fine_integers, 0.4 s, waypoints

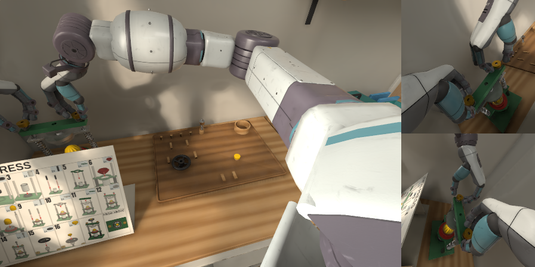R 796 -195 301, 0 -1 -100, 93 37 0, 36, tips 22 30 153, 33 87 154, 9 86 154. L 886 -71 302, -1 1 -100, -52 86 1, 37, tips 22 -30 153, 33 -87 154, 10 -86 154. Base. Head -52 42. Camera 181 -66 638, 46 -59 -66, -79 -62 0
79621,-19466,30147,17606,25923,-163,3559,2155,3030,15300,3327,8664,15400,898,8595,15418,88570,-7103,30153,8427,-30249,-229,3656,2152,-2983,15282,3296,-8718,15407,965,-8642,15445,0,0,0,-9074,7256

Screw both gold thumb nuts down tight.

79750,-19658,30081,9190,30112,-54,3550,2176,2969,15300,3325,8557,15498,893,8571,15487,88633,-7160,30196,16879,-26456,-41,3527,2111,-2992,15279,3312,-8616,15402,864,-8556,15442,-5,-12,-2,-9069,7256
